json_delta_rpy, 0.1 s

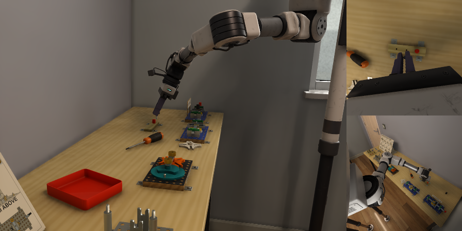R 748 141 67, 33 24 -91, 57 -82 -1, 8. Base. Camera 108 1233 350, 45 -87 -23, -89 -46 3

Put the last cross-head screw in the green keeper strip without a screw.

{"arm": {"position": {"x": -18.3, "y": -6.3, "z": 8.9}, "grip": 0.00}}
